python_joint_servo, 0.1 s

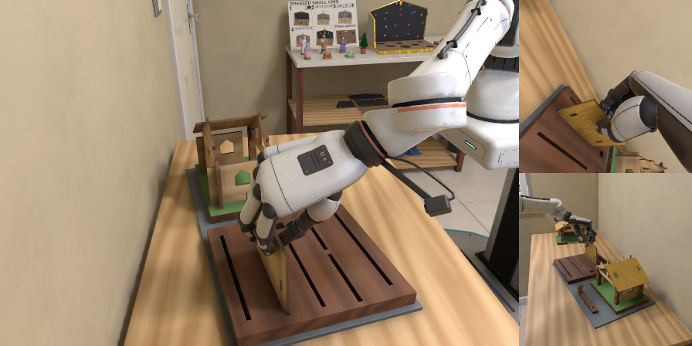R joints -46 64 38 -71 70 28, 757 488 139, 21 -39 -89, 97 21 14, 6, tips 22 52 177, 34 79 179, 9 80 178, -14 57 94, -30 55 85. Torso joints 482. Base. Camera 833 994 533, -10 -87 -48, -99 13 -4
arm.servo_j([-0.810, 1.121, 0.655, -1.237, 1.225, 0.487])
arm.gripper.move(0.006)
arm.move_thumb(0.022, 0.052, 0.177)
arm.move_index(0.034, 0.079, 0.179)
arm.move_middle(0.009, 0.080, 0.178)
arm.move_ring(-0.014, 0.057, 0.094)
arm.move_little(-0.030, 0.055, 0.085)
torso.move(0.482)
base.move(0.000, 0.000, 0.000)

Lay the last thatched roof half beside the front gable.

arm.servo_j([-0.811, 1.118, 0.660, -1.238, 1.223, 0.491])
arm.gripper.move(0.000)
arm.move_thumb(0.022, 0.057, 0.177)
arm.move_index(0.034, 0.074, 0.179)
arm.move_middle(0.009, 0.075, 0.178)
arm.move_little(-0.030, 0.055, 0.084)
